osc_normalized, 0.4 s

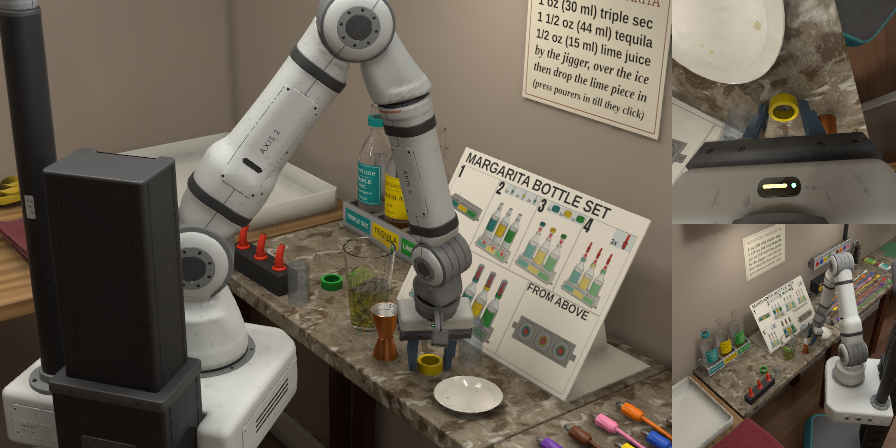R 260 -304 15, 29 12 -95, -38 92 0, 45. Base. Camera -1195 -640 865, 88 30 -38, 32 -95 0

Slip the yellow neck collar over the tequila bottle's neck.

[-0.003, 0.002, 0.000, 0.000, 0.000, 0.000, 0.37, 0.000, 0.000, 0.000]
